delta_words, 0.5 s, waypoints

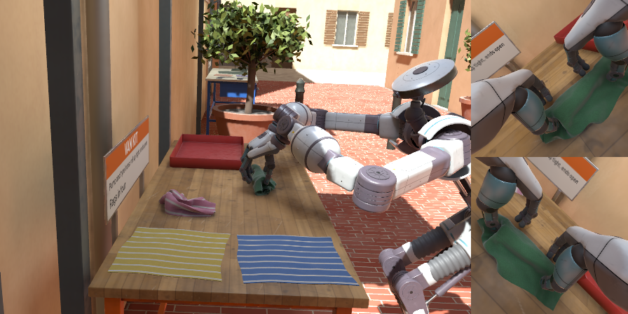R 121 565 1952, 0 100 4, -97 1 -25, 49, tips 21 23 153, 30 92 155, 5 93 155. L 114 562 1798, -1 100 3, 97 1 -23, 47, tips 21 -25 153, 30 -91 155, 6 -91 155. Base. Camera 1459, 1 26 97, 100 -4 0

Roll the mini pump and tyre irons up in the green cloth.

R right 3 up 31 away 1 ccw 5 open 2t500500500i500501500m500501500 L right 3 up 30 near 3 cw 5 open 4t500502500i500498500m500499500 B500500500
